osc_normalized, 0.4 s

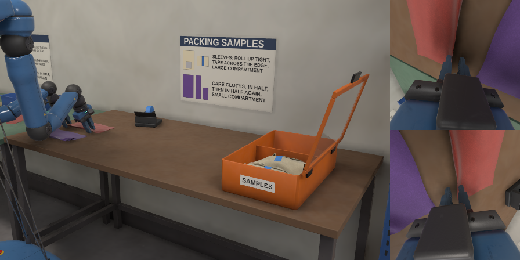R 524 -77 22, 40 0 -92, 92 0 40, 19. L 524 108 23, 41 0 -91, -91 0 -41, 19. Base. Camera -803 -1603 560, 80 53 -27, 55 -83 0

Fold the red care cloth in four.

[-0.045, 0.004, 0.094, 0.003, 0.155, 0.000, 0.35, -0.046, -0.006, 0.087, 0.003, 0.152, 0.000, 0.35, 0.000, 0.000, 0.000]
